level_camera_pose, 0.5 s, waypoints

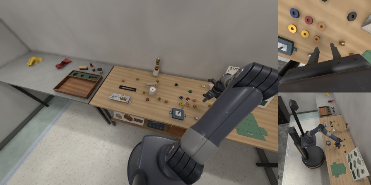R 543 633 402, -1 100 1, 89 1 45, 40. Base. Camera 745, 0 80 60, 100 0 0
R636658350499600501589501545040 B500500500

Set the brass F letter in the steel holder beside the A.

R680669331500600500590500545040
